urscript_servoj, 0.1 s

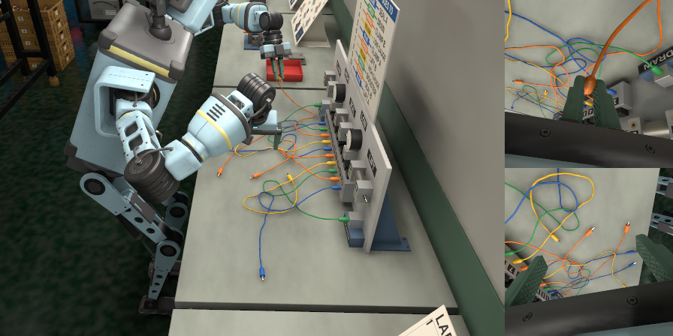R joints 107 75 -54 113 114 -102 -45, 405 -342 238, 0 34 -94, -100 0 0, 110. L joints 121 61 -86 110 106 -69 -20, 505 223 176, 18 -46 -87, 93 38 -1, 12. Torso joints 415. Base. Camera 387 -1339 912, 1 80 -60, 100 0 2
servoj([1.8630, 1.3010, -0.9496, 1.9716, 1.9981, -1.7840, -0.7856]) # right
rq_move(0) # right
servoj([2.1100, 1.0707, -1.5019, 1.9205, 1.8431, -1.2055, -0.3485]) # left
rq_move(227) # left
set_torso([0.415])
set_base([0.000, 0.000, 0.0000])

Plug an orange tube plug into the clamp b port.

servoj([1.8603, 1.3019, -0.9513, 1.9712, 1.9968, -1.7819, -0.7878]) # right
servoj([2.1665, 0.9991, -1.5280, 1.9478, 1.6455, -1.1790, 0.1422]) # left
rq_move(254) # left
